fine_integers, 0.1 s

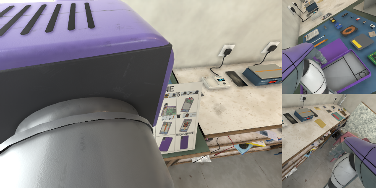R 355 -11 1266, 0 0 -100, 100 0 0, 96, tips 15 -12 123, 21 106 124, 4 106 125, -13 107 122. L 111 612 889, -2 -10 -99, -98 21 0, 48, tips 15 -4 125, 15 -90 125, 6 -45 63, -10 -43 56. Base. Head 70 50. Camera 66 73 1397, 22 61 -76, 94 -34 0
35500,-1087,126553,-22196,-22210,-35,9600,1495,-1197,12309,2111,10564,12424,395,10618,12530,-1255,10668,12163,11060,61215,88919,19277,-23741,973,4820,1511,-433,12465,1544,-8967,12540,633,-4540,6266,-1004,-4318,5625,0,0,0,12256,8674

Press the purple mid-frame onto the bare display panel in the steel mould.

35500,-1097,126551,-22195,-22209,-36,9600,1493,-1193,12310,2113,10562,12425,393,10616,12531,-1256,10666,12164,11059,61214,89938,19271,-23736,981,3376,1605,-1403,12478,1587,-8095,12576,633,-4542,6256,-1002,-4287,5659,4,-7,-1,12250,8673
